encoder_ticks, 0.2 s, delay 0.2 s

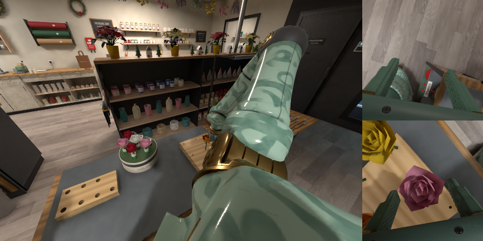R joints 22 129 -80 123 -96 43 -37, 83 -578 149, -20 -9 -98, -40 92 0, 74. L joints -21 147 35 132 -94 80 106, 364 255 332, 18 30 -94, 85 -52 0, 71. Torso joints 409. Base. Head -66 32. Camera 80 -82 617, 35 -77 -54, -91 -41 0
2296,3516,1135,3449,950,2543,1631,74,1806,3720,2444,3551,981,2958,3249,71,409,0,0,2048,1302,2417

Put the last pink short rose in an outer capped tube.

2288,3485,1117,3434,918,2517,1669,74,1806,3720,2443,3552,980,2958,3249,71,409,0,0,2048,1303,2417
